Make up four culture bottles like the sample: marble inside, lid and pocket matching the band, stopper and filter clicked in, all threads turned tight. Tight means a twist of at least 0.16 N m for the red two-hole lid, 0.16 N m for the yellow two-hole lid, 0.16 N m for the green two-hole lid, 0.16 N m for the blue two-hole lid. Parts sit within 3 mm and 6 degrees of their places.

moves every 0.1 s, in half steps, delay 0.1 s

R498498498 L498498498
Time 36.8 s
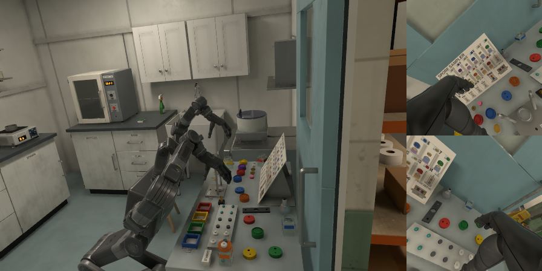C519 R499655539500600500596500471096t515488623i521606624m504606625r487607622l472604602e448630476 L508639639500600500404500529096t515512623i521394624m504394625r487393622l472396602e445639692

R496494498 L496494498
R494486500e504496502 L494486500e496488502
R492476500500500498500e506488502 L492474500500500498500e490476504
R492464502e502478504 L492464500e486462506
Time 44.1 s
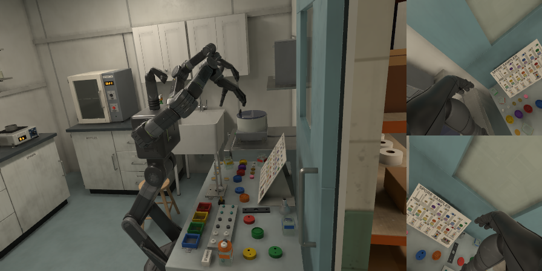C519 R528585604499600502597501477096t515488623i521606624m504606625r487607622l472604602e472565542 L532568703500600500403500524096t515512623i521394624m504394625r487393622l472396602e454556752

R487510532534500507500e494506486
R483510542542502511500e496512484
R479508550550502515500e496514482
R473504555556504519500e492516476
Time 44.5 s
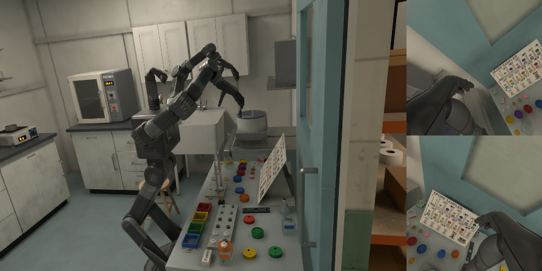C519 R526587611495597523597511478096t515488623i521606624m504606625r487607622l472604602e471567539 L532568703500600500403500524096t515512623i521394624m504394625r487393622l472396602e454556751

R467496561563506525500e491518474
R461486561571510531500e489520470
R457472561577514538500e489524468
R455456557583518546500e487524466
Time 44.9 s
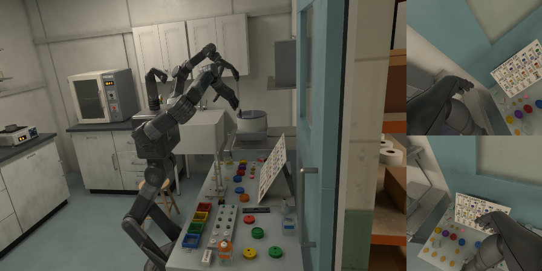C519 R519586625482577561592535484096t515488623i521606624m504606625r487607622l472604602e469570534 L532568703500600500403500524096t515512623i521394624m504394625r487393622l472396602e454556751

R459442549587520556500e485526466
R465426537591524566500e483530464
R476414520593526574500e481532464
R490406500596528584500e477532462
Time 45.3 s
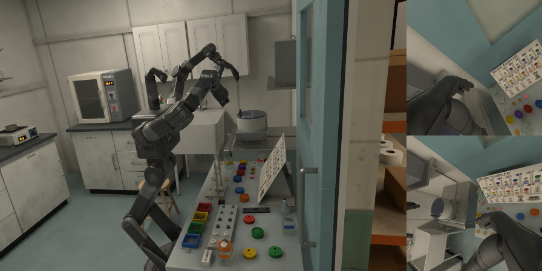C519 R511573637475521594571570503096t515488623i521606624m504606625r487607622l472604602e466575528 L532568703500600500403500524096t515512623i521394624m504394625r487393622l472396602e454556752

R508404478596530592500e475532461
R527410455596530600500e475534463
R543422433598530606500e471534463
R560444413598528610500e471536465
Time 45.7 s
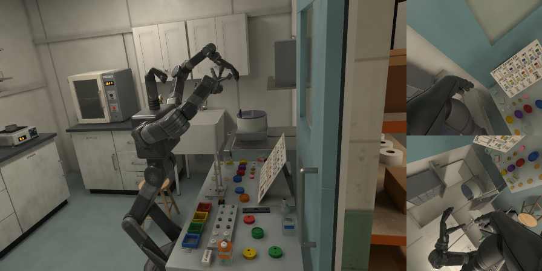C519 R513552634505451587526585546096t515488623i521606624m504606625r487607622l472604602e462581521 L532568703500600500403500524096t515512623i521394624m504394625r487393622l472396602e454556752

R574470397598528612500
R580500386598528614500
R578534380596528612500
R573566377596530612500
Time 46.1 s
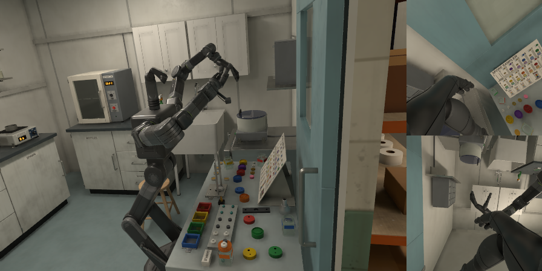C519 R529544614566435538487540591096t515488623i521606624m504606625r487607622l472604602e455587514 L532568703500600500403500524096t515512623i521394624m504394625r487393622l472396602e454556752

R560594379592532610500
R542616385590534606500
R522632396584536600500
R502644408580540596500
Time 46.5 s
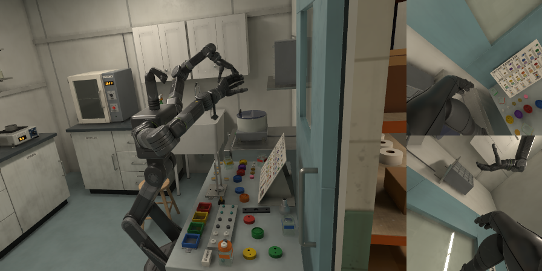C519 R543564589600493494504471596096t515488623i521606624m504606625r487607622l472604602e448593509 L532568703500600500403500524096t515512623i521394624m504394625r487393622l472396602e454556752

R482646418574542592500
R461642431566544585500
R445638443558544579500
R435624455549542573500
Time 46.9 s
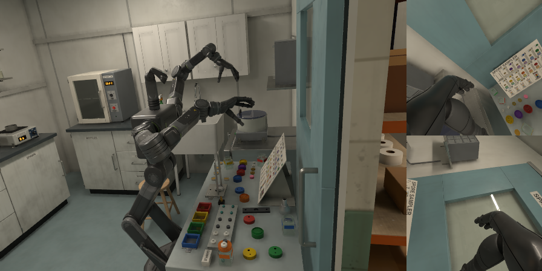C519 R540596571578560482556447564096t515488623i521606624m504606625r487607622l472604602e441598505 L532568703500600500403500524096t515512623i521394624m504394625r487393622l472396602e454556752

R429612461543542569500
R427596468535540563500
R428582477527536555500
R432568483521530546500
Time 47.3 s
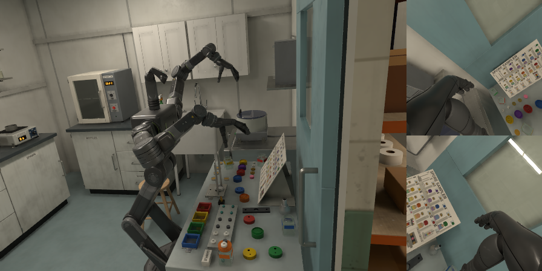C519 R524620564536593489590468528096t515488623i521606624m504606625r487607622l472604602e435601503 L532568703500600500403500524096t515512623i521394624m504394625r487393622l472396602e454556752

R440552487517526538500
R448540489513522532500
R460528491508516524500
R474518493506510516500
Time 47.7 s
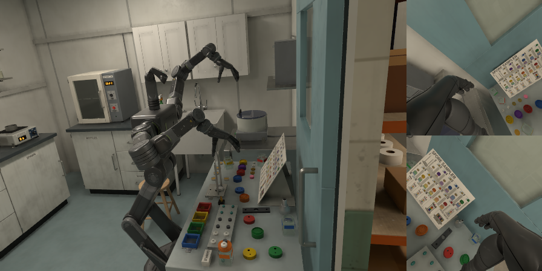C519 R511632561508600498599492507096t515488623i521606624m504606625r487607622l472604602e431602502 L532568703500600500403500524096t515512623i521394624m504394625r487393622l472396602e454556752

R486508498502506508500
hold
R500500500500500502500
hold
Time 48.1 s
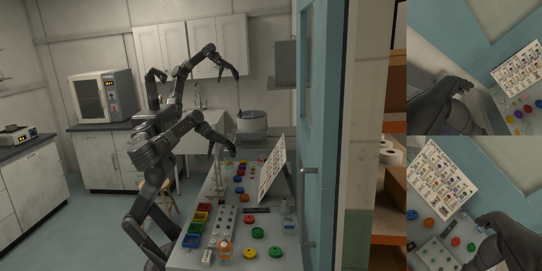C519 R506635560500600500600500502096t515488623i521606624m504606625r487607622l472604602e431603501 L532568703500600500403500524096t515512623i521394624m504394625r487393622l472396602e454556752

hold
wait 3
R502498498
hold
hold
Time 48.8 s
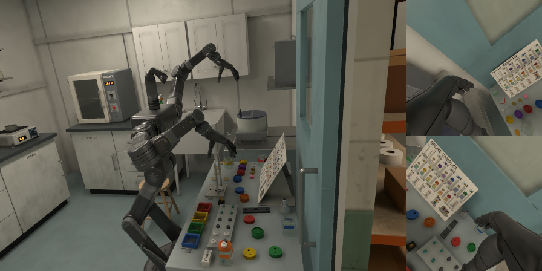C519 R507635560500600500600500502096t515488623i521606624m504606625r487607622l472604602e431603501 L532568703500600500403500524096t515512623i521394624m504394625r487393622l472396602e454556752

R500498500
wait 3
Ri501500500m501500500r500484501l500495502
Ri502500500r500456492l502471507
Rm502500500r502437465l506442492
Ri502500500r503451448l507441464
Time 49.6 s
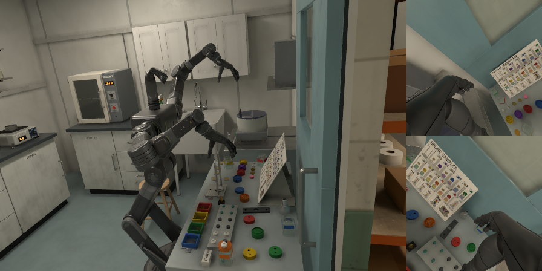C519 R507635560500600500600500502096t515488623i522605624m505606625r487588622l472596606e431603502 L532568703500600500403500524096t515512623i521394624m504394625r487393622l472396602e454556752

Rr502477456l505465455
Rl501491468
Rr500500495l500500488
Rt500501500i500496501m500498500r500501496l501501494 L500500500
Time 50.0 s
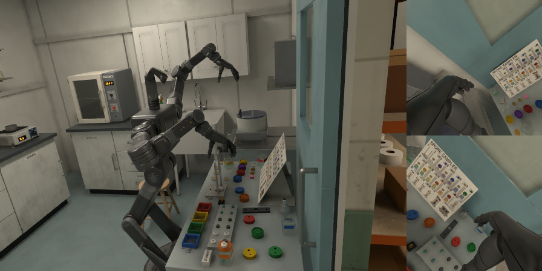C519 R507635560500600500600500502096t515488623i524605624m506606625r490540570l478539566e431603502 L532568703500600500403500524096t515512623i521394624m504394625r487393622l472396602e454556752

R512508492t500507501i500492501m500493500 L502514504
R528518483500502500500t500511501m500488500 L502536510
R555538465500504500500t500508501i500495500m500489500r500500499l500500499 L506572522
R581558450500506500500t500506500i500495500m500495500 L507606532
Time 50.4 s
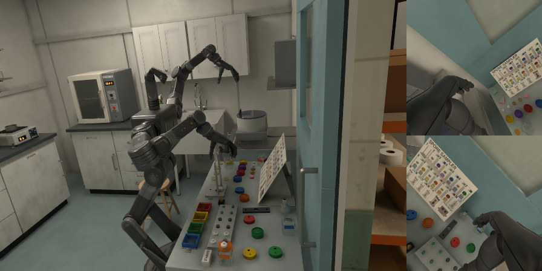C519 R509636559500600500600500502090t515494624i524598625m506600625r490541566l479540560e431603502 L532571703500600500403500523096t515512623i521394624m504394625r487393622l472396602e453558753

R597572440500508500500t500503500i500498500 L509630540
R601576438498508498500t500513501i500494501m500495500r500500498l500500498e540524511 L509634540
R585566448498506498500t500501500i500499500m500499500r500499500l500500499e536516511 L507612532
R563550459r500500501 L504582522
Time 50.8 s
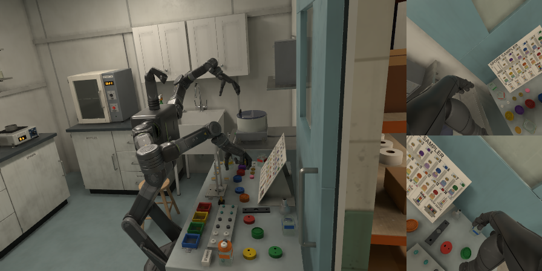C519 R526649548500600500600500497077t515502624i524594626m506594625r490540566l479539560e438608503 L533595711500600499403500524096t515512623i521394624m504394625r487393622l472396602e455577764

R547534469500504498500r500500501l500500501 L502558516
R543532471 L500554512
R547534469500504498500 L502552512e560634497
R567550457500506500500e542520519 L504554514e566652483
